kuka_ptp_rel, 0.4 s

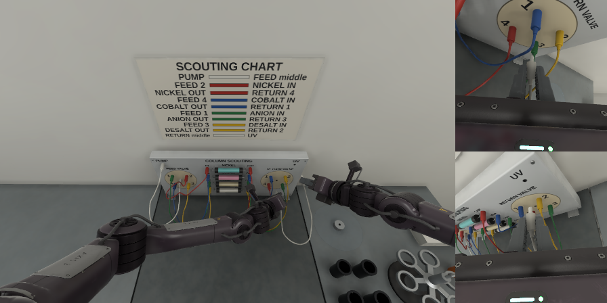R joints 32 79 -68 111 -8 -10 115, 519 -275 261, 68 37 -64, -5 -84 -54, 12. L joints 40 3 -93 66 13 -34 112, 520 -192 154, 67 -48 -57, 3 -75 66, 12. Torso joints 942. Base. Head 0 48. Camera 134 -4 851, 67 0 -75, 0 -100 0

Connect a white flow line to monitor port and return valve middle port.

R: PTP_REL {A1 1.47, A2 -4.88, A3 0.96, A4 -5.96, A5 -2.29, A6 3.45, A7 -1.71}
R: GRIP(0.4)
L: PTP_REL {A1 0.67, A2 -4.61, A3 1.51, A4 -9.61, A5 -2.04, A6 6.46, A7 0.02}
L: GRIP(0.3)
